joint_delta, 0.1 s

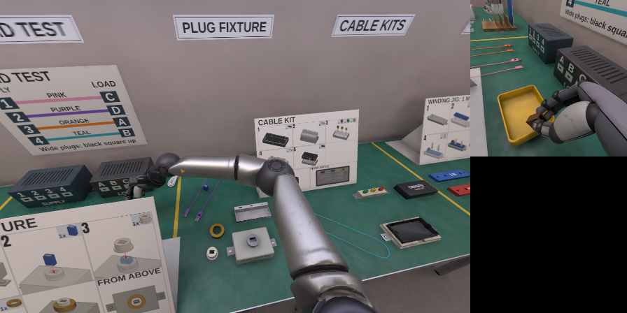R joints 92 27 84 80 107 39 -142, 564 94 887, -31 56 -77, 92 37 -10, 7, tips 13 29 104, 20 48 106, 6 49 105, -9 36 47. Torso joints 674. Base. Camera 126 -41 1356, 67 -37 -64, -48 -88 0

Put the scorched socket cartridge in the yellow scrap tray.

R495494503494501496495493t502516494i498491496m499493497r500500500 B500500500
